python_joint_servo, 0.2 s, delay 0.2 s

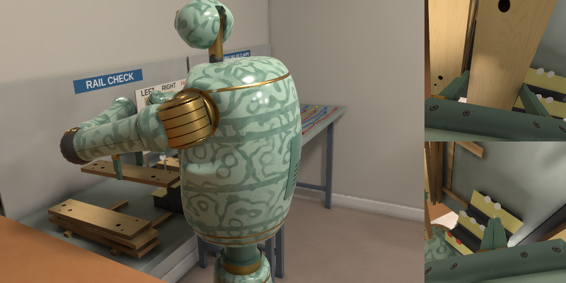R joints 60 67 -63 103 135 -104 38, 390 -308 168, -19 39 -90, 40 -81 -44, 0. L joints 79 0 -82 88 115 -119 115, 396 -72 180, 0 0 -100, -20 -98 0, 91. Torso joints 408. Base. Camera -262 948 623, 32 -90 -29, -95 -31 -6
right.servo_j([1.048, 1.178, -1.091, 1.797, 2.359, -1.811, 0.658])
right.gripper.move(0.000)
left.servo_j([1.381, 0.000, -1.438, 1.534, 2.011, -2.083, 2.009])
left.gripper.move(0.091)
torso.move(0.408)
base.move(0.000, 0.000, 0.000)

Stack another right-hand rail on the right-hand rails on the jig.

right.servo_j([1.063, 1.244, -1.121, 1.980, 2.087, -1.649, 1.131])
left.servo_j([1.415, 0.038, -1.416, 1.442, 2.022, -2.071, 2.001])
left.gripper.move(0.080)
